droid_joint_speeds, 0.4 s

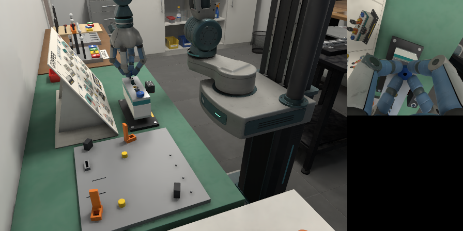R joints 69 -66 -4 125 0 59 -157, 399 -173 987, -1 0 -100, -90 44 1, 19, tips 0 -19 156, 19 0 156, 0 19 157, -19 0 156. Torso joints 591. Base. Camera 576 738 1359, -30 -79 -53, -93 36 -1

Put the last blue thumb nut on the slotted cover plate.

[0.00, 0.00, 0.04, 0.04, 0.00, -0.08, 0.00, 0.98, 0.000, 0.000, 0.000, 0.000, 0.000, 0.000, 0.000, 0.000, 0.000, 0.000, 0.000, 0.000, 0.000, 0.000, 0.000, 0.000]
